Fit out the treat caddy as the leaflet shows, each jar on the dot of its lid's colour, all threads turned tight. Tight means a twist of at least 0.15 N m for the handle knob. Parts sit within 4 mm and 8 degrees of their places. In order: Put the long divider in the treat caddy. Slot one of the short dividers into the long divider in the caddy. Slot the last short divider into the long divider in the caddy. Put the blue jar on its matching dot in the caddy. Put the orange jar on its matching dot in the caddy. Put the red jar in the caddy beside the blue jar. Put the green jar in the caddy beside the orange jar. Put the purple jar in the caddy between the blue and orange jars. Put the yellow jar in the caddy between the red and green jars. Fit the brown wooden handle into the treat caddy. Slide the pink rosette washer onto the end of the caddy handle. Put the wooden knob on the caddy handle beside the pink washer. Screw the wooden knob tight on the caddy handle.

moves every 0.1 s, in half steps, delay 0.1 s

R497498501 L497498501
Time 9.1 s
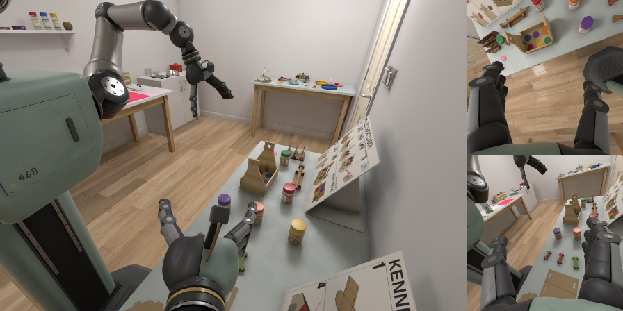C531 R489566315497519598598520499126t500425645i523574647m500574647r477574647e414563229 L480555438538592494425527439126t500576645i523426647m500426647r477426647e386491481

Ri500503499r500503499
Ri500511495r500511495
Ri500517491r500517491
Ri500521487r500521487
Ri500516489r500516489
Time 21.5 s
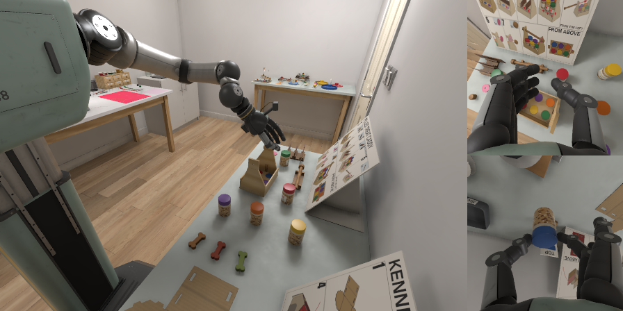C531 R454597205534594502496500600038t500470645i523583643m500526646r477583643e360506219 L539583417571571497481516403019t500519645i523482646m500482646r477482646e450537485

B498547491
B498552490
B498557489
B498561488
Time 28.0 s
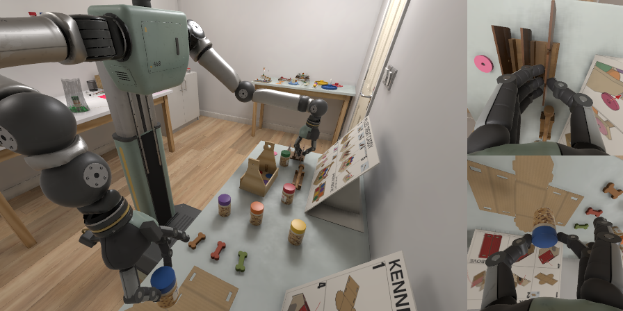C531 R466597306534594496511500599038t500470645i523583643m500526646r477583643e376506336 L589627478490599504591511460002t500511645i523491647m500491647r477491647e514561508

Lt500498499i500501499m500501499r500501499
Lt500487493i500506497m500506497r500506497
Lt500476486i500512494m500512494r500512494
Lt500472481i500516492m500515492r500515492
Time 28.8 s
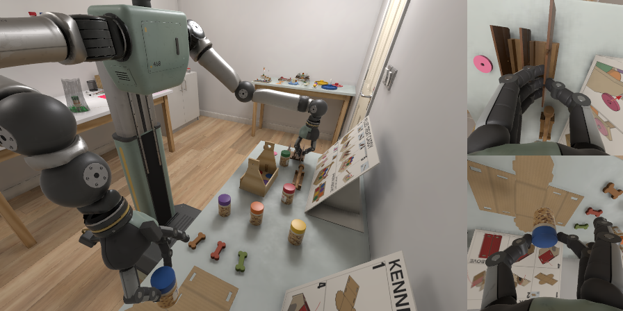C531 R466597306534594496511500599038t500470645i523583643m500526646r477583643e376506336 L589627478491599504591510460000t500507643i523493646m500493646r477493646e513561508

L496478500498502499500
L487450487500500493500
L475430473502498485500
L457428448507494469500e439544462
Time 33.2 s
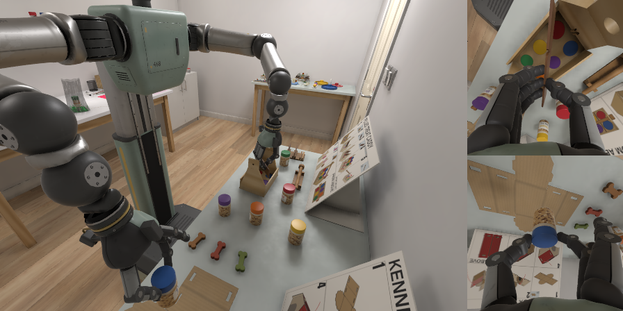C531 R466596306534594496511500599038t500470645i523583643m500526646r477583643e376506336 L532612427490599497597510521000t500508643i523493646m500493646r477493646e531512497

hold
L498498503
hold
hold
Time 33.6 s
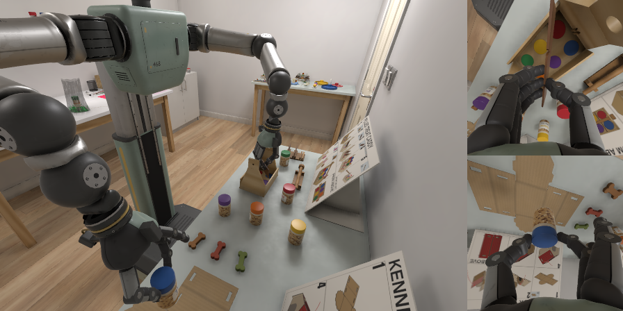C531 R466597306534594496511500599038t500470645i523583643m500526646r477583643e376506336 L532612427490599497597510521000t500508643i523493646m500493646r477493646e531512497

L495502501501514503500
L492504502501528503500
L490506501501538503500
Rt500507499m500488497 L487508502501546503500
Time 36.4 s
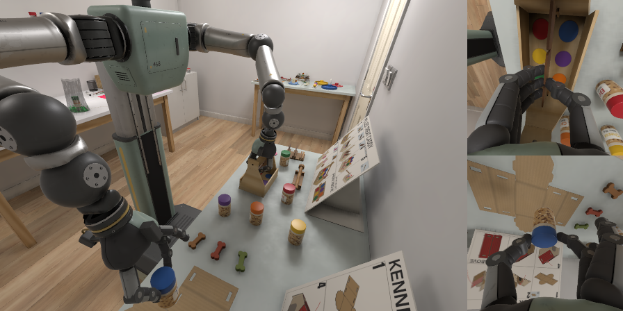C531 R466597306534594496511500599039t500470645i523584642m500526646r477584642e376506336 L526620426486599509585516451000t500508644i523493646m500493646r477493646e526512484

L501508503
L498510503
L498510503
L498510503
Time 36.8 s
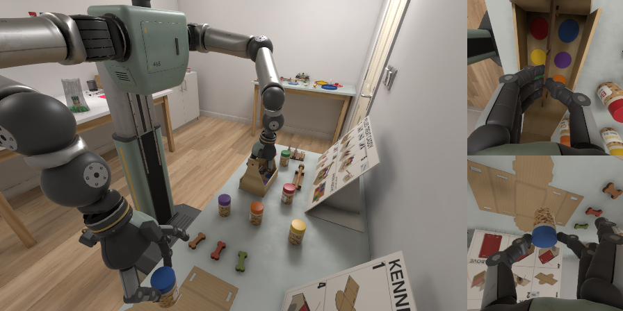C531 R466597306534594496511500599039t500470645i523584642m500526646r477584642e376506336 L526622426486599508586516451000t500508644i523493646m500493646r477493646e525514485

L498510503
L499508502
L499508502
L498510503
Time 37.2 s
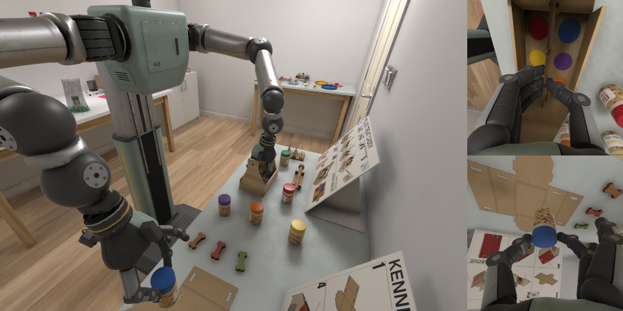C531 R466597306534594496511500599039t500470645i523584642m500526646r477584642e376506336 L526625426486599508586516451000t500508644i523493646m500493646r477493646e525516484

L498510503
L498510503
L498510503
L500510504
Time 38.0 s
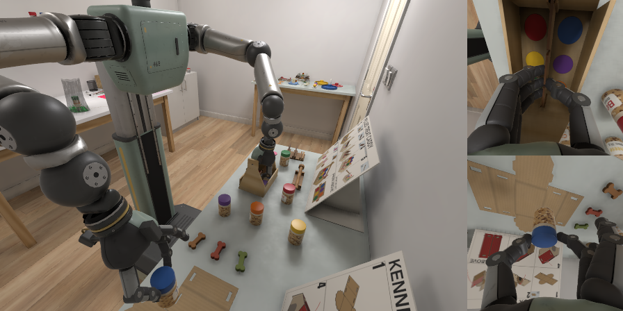C531 R466596306534594496511500599039t500470645i523584642m500526646r477584642e376506336 L526628426486599508586516451000t500508644i523493646m500493646r477493646e524518483

hold
hold
hold
hold
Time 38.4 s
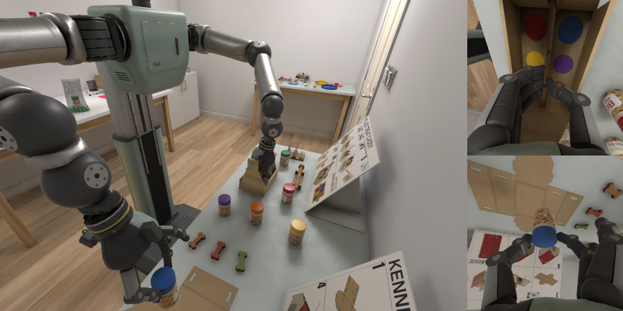C531 R466597306534594496511500599039t500470645i523584642m500526646r477584642e376507336 L526628426486599508586516451000t500508644i523494646m500493646r477493646e524518483

hold
Lt500486493i500510496m500509496r500509496
L501496503500502500500t500499500i500501500m500501500r500501500
Lt500501500i500499500m500499500r500499500
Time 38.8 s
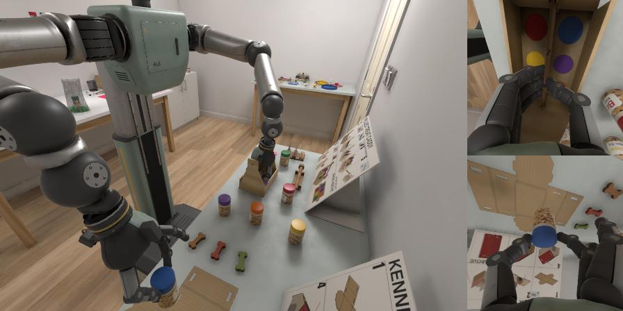C531 R466597306534594496511500599039t500470645i523584642m500526646r477584642e376506336 L526628426486599508585516451000t500508644i523493646m500493646r477493646e524518483

L499496502500498500500
L498494503t500500499i500500499m500499499r500499499
L498486503t500500499i500499499
L498456503t500504500i500496500m500496500r500496500
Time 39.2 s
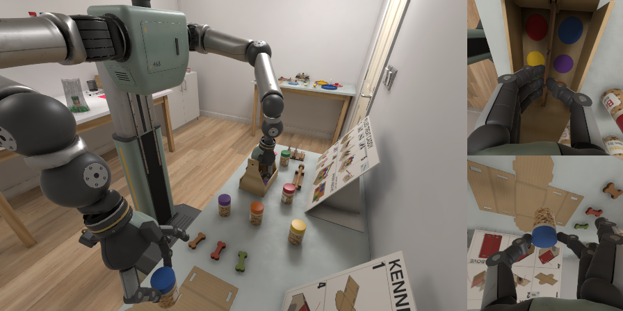C531 R466597306534594496511500599039t500470645i523584642m500526646r477584642e376506336 L526627426486599508586516451001t500510644i523492646m500491646r477491646e524518483

L502428504500496500500t500510500i500490500m500492500r500491500
L515426509497472498500i500492501m500492501r500492501
L533438515495444497500t500506501
L546458521494426499500
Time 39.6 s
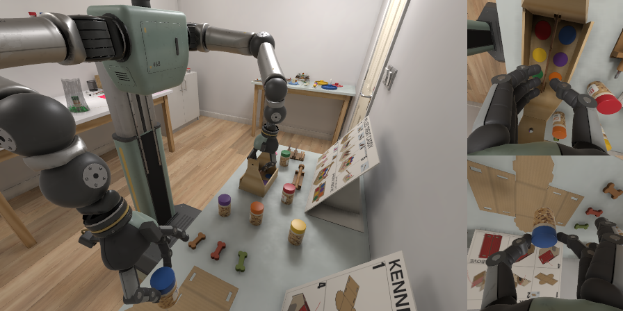C531 R466597306534594496511500599039t500470645i523584642m500526646r477584642e376506336 L528614427486599505592514464016t500518644i523484646m500484646r477484646e528511488

L552474522492418498500i500499500
L551486524494416499500m500499500r500499500
L551490524494416499500
L550492526494416499500
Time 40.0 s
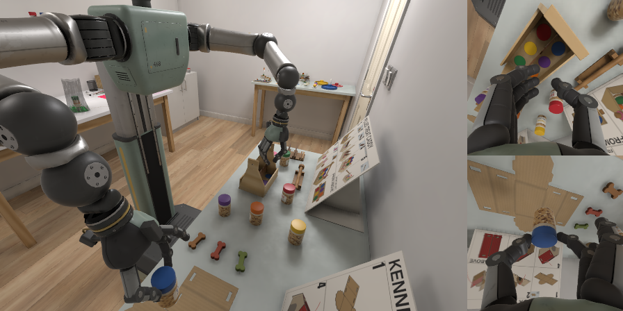C531 R466597306534594496511500599039t500470645i523584642m500526646r477584642e376506336 L540608431489599492596513524019t500520645i523483646m500483647r477482647e533512503

L549494530496416500500e507512554
L550494537495416501500e507512549
L548496544496416502500e504514551
L547498554498416503500e501512557
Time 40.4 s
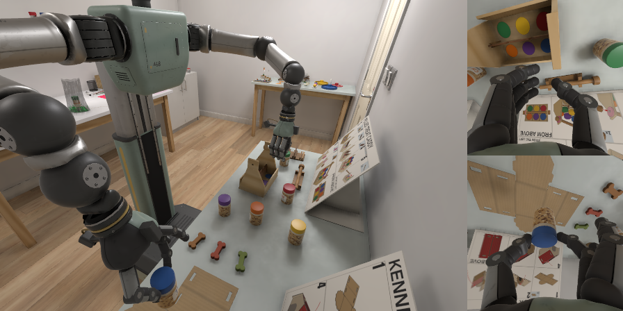C531 R466597306534594496511500599039t500470645i523584642m500526646r477584642e375507336 L551607437496599483563515576019t500520645i523482646m500482646r477482647e535515516

L544500567498416503500
L541504579499416506500
L538506587500416507500
L534510594502416508500
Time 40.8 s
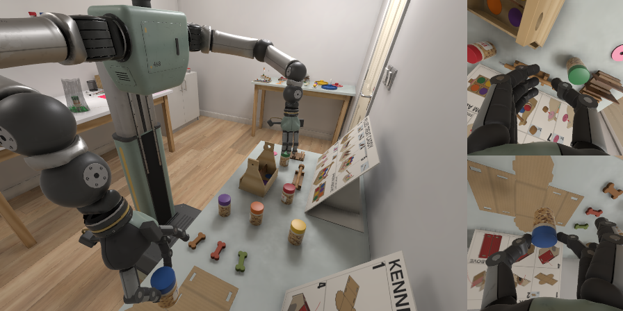C531 R466597306534594496511500599039t500470645i523584642m500526646r477584642e376507336 L562608453503598482503517598019t500519645i523482646m500482646r477482647e535518530

L532514597502416508500
L532520601503418507500
L532526604502418504500e486510553
L529534602503420502500e486510545
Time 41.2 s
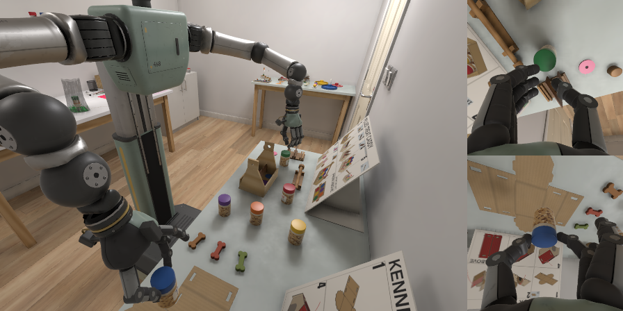C531 R466597306534594496511500599039t500470645i523584642m500526646r477584642e376507336 L569612474507599488444514581019t500519645i523482646m500482646r477482647e533522544

L527538598505424503500
L520530575503442502500
L511520551503462499500
L503510525503482499500
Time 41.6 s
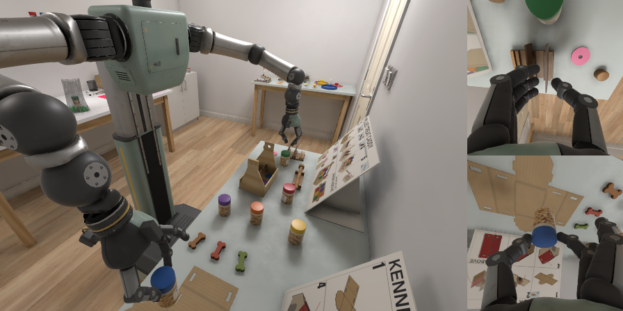C531 R466597306534594496511500599039t500470645i523584642m500526646r477584642e376507336 L575619492509599494411511544019t500519645i523482646m500482646r477482647e529524554

L499502509
L497498501500500500500
hold
hold
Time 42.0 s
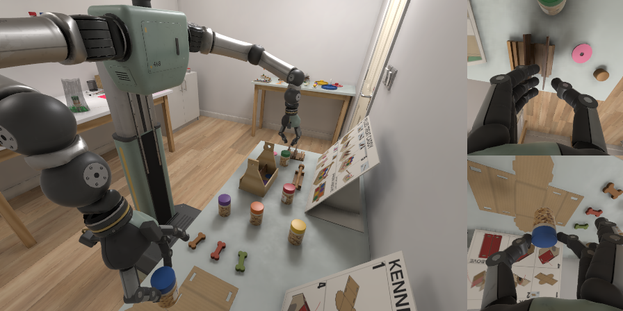C531 R466597306534594496511500599039t500470645i523584642m500526646r477584642e376506336 L575620494509599496409510540019t500519645i523482646m500482646r477482647e529525555

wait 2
L499510497t500496500i500503500m500503500r500503500
L501522494t500495500i500504500m500505500r500505500
L501528494t500495500i500504500
L502526497t500495500i500504500m500505500r500505500
L500520500t500495500i500504500m500505500r500505500
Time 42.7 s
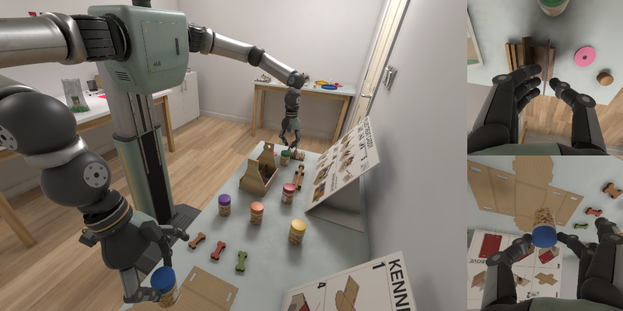C531 R466597306534594496511500599039t500470645i523584642m500526646r477584642e376506336 L576624493509599496409510540012t500516645i523486646m500486647r477486647e529527552

L499512502t500495500i500504500m500505500r500505500
L499506502t500495500i500505500m500505500r500505500
Ri500501500m500493499r500501500 Lt500495500i500505500m500505500r500505500
L499500502500502500500t500499500i500505500m500505500r500505500
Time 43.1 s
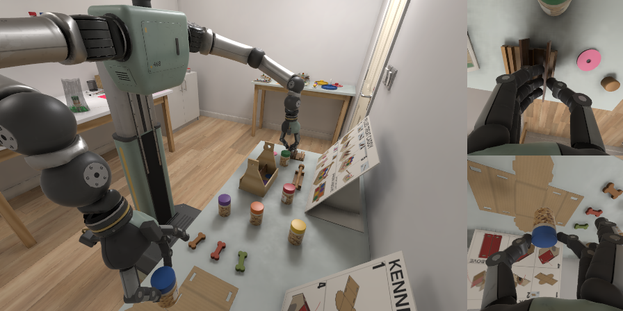C531 R466597306534594496511500599039t500470645i523584642m500526646r477584642e376506336 L576628493509599496409510540001t500511645i523490646m500491647r477491647e529529551

Lt500499499i500500499m500501499r500501499
Lt500487494i500505498m500506497r500506497
Ri500501499m500494499r500501499 Lt500475486i500510495m500511494r500511494
Rt500504499i500503498r500503498 Lt500469480i500516493m500516492r500516492
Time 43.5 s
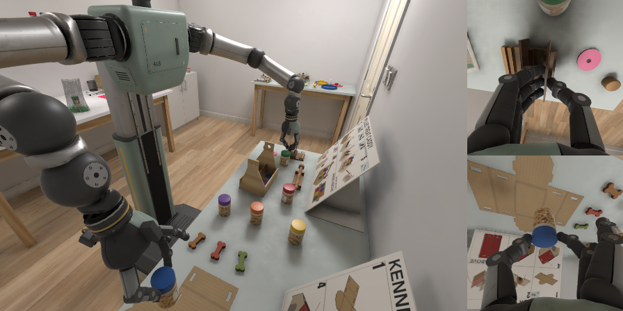C531 R466597306534594496511500599039t500470645i523585642m500526647r477585642e376506336 L576628493509599496409510541000t500510645i523492646m500493647r477493647e529529551

Ri500504497m500495499r500504497 Lm500517492
Rt500503499i500505497m500496499r500505497
Ri500505497r500505497 L499496502t500472482r500517492
Ri500505497r500505497 L499490502i500516492
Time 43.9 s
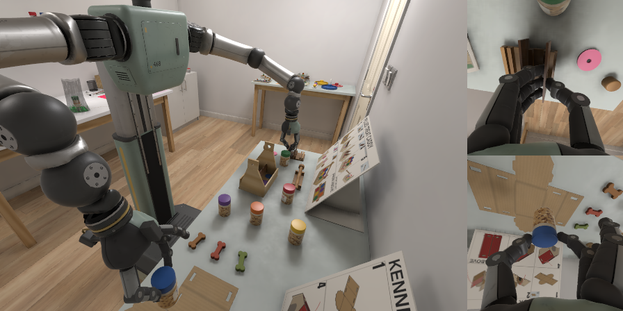C531 R466597306534594496511500599039t500470645i523589639m500527647r477589639e376507336 L576628493509599496409510541000t500507644i523493646m500493646r477493646e529529551

Rt500504499i500503498m500493498r500503498 L499478502501504498500
Rt500505499i500499501m500491498r500499501 L496454500503520499500
Rt500506499i500495503r500495503 L491434492505540499500
Ri500493504m500490498r500493504 L486436480508560498500e513464487
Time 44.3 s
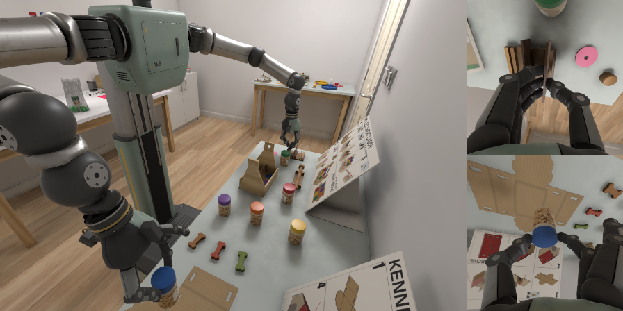C531 R466597306534594496511500599039t500470645i523593637m500527647r477593637e376507336 L576623492510599496412510547000t500508644i523493646m500493646r477494646e529526552

Ri500494504m500491498r500494504 L482452468511576497500e514464478
Ri500495503m500492498r500495503 L483462459509582496500
Rt500505499i500498501m500493498r500498501 L482468456509584496500e514462469
Ri500500499r500500499 L479470454509584496500e514460466
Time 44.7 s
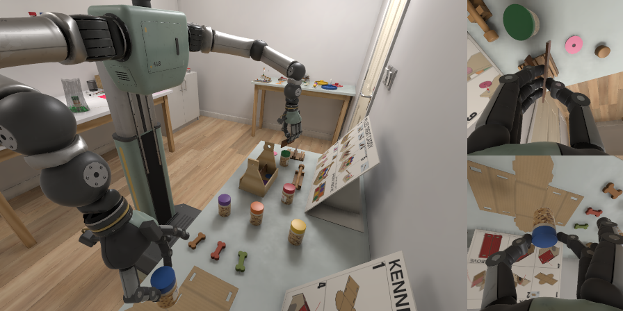C531 R466597306534594496511500599039t500470645i523585642m500526647r477585642e376507336 L572610484511599497456507589000t500508644i523493646m500493646r477494646e533516548

Rt500504499i500503498m500494498r500503498 L479468454510584495500
L477472453510582495500
Rt500505499m500492498 L478472451510582492500
Rt500507498i500499501m500489497r500499501 L476472450511584490500
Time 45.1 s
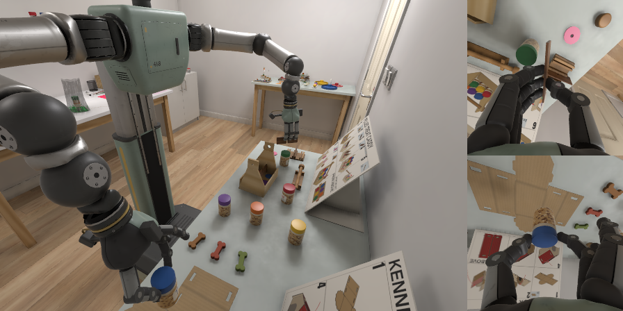C531 R466597306534594496511500599039t500470645i523587640m500527647r477587640e376506336 L567604474515599497518500598000t500508644i523493646m500493646r477494646e535511541

Rt500508498i500496503m500488497r500496503 L474472451513584489500e507474462
Ri500494503r500494503e505500499 L473474453515582488500e507456455
Ri500494503r500494503 L472472450515582488500e504450451
L469472451516582489500e502464454
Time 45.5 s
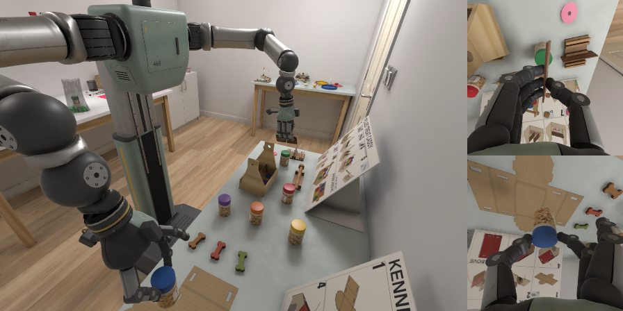C531 R466597306534594496511500599038t500470645i523584642m500526646r477584642e376506336 L563599464521598496567489573000t500508644i523493646m500493646r477494646e536505535

Ri500497502r500497502 L468472452517582487500e500470453
L467476454519582488500
L466478456519580488500
L463482454521580489500
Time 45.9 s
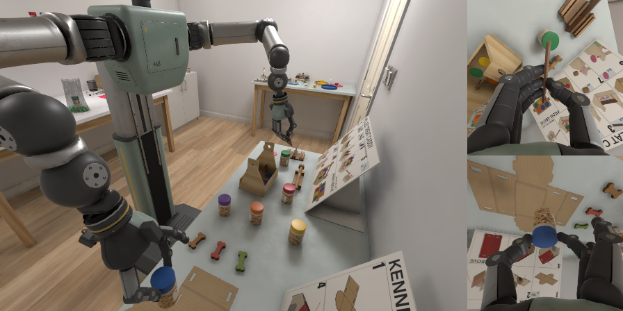C531 R466597306534594496511500599038t500470645i523580645m500526646r477580645e376506336 L556594452527596494595474517000t500508644i523493646m500493646r477494646e536497525

L460486454523582489500
L459492456524582491500e490476440
L459498461525580494500
L458508465525578497500
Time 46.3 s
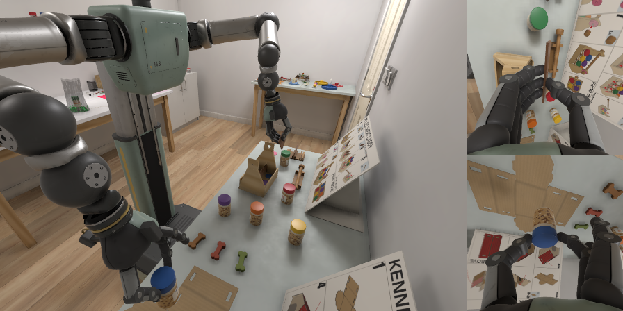C531 R466597306534594496511500599038t500470645i523579645m500526646r477579645e376506336 L548591442531595492584469454000t500508644i523493646m500493646r477494646e534492514

L458516469526580500500
L458526477527580502500
L459534482528580508500
L461542490528580512500
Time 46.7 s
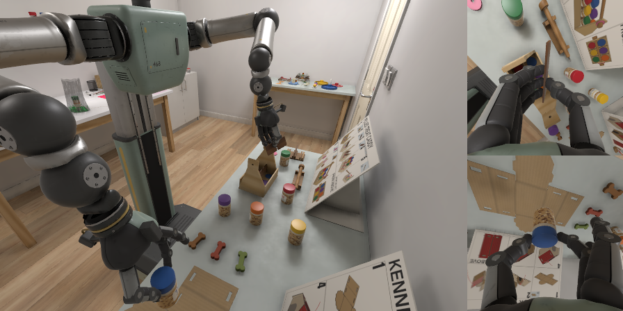C531 R466597306534594496511500599038t500470645i523579645m500526646r477579645e376506336 L538595435527596494541483411000t500508644i523493646m500493646r477494646e532491503

L466548498527578514500
L471556508526578518500
L477558519526576523500
L486548522521562520500
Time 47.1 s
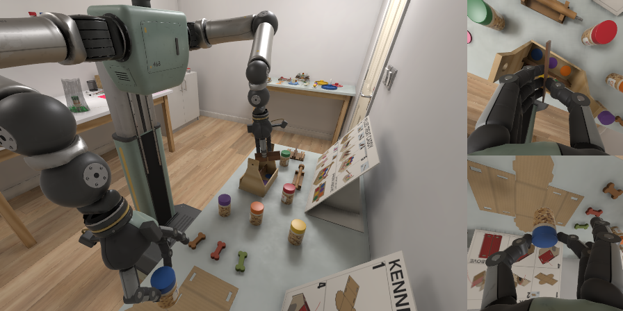C531 R466597306534594496511500599038t500470645i523579645m500526646r477579645e376506336 L531606434515599502483504402000t500508644i523493646m500493646r477494646e529494494

L492534521512542515500
L496518514505522508500
L497504505501506503500
L498498503
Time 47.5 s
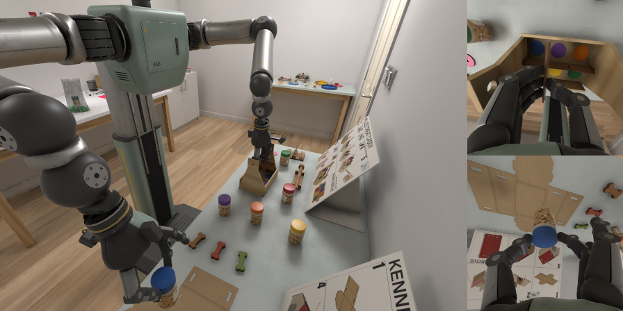C531 R466597306534594496511500599038t500470645i523579645m500526646r477579645e376506336 L528614437506599509450511414000t500508644i523493646m500493646r477494646e528498491

L498498503500500500500
L501498503
hold
hold
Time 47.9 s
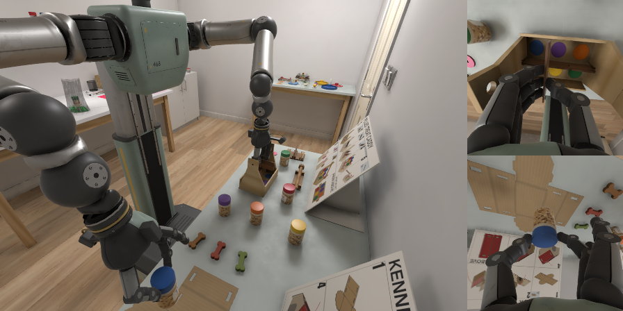C531 R466597306534594496511500599038t500470645i523579645m500526646r477579645e376506336 L528614437505599509450511414000t500508644i523493646m500493646r477494646e528498490

hold
L500500504
L501504505503500499500t500473483i500517491m500517491
L501508505
L501508505503500499500
L503508507503502499500
